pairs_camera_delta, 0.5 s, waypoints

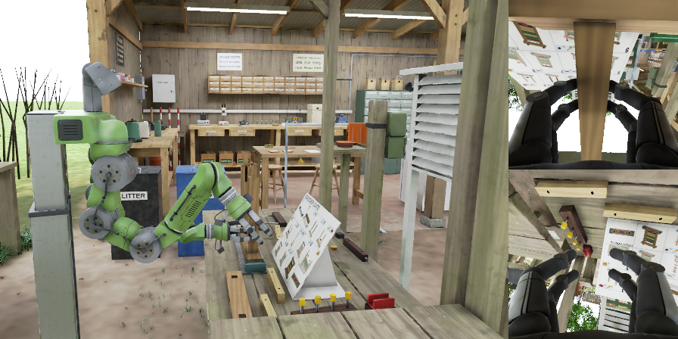R 26 208 1282, 65 76 4, -11 4 99, 48, tips 18 -32 146, 18 32 146, -18 32 147, -18 -32 146. L -11 240 1609, 99 -1 13, -13 -18 98, 37, tips 18 26 145, 18 -27 146, -18 -27 146, -18 26 146. Base. Camera 1364, 1 -98 -18

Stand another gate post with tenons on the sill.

R: position x=+0 y=+0 z=+0 grip=-16 thumb thumb_x=+0 thumb_y=+5 thumb_z=+0 index index_x=+0 index_y=-4 index_z=+0 middle middle_x=+0 middle_y=-5 middle_z=+0 ring ring_x=+0 ring_y=+5 ring_z=+0 | L: position x=+0 y=+1 z=+0 rotation rx=+0.2 ry=+0.0 rz=+0.1 grip=+17 thumb thumb_x=+0 thumb_y=+9 thumb_z=+1 index index_x=+0 index_y=-8 index_z=+0 middle middle_x=+0 middle_y=-8 middle_z=+0 ring ring_x=+0 ring_y=+10 ring_z=+1 | base forward=+0 left=+0 turn_left=+0.0
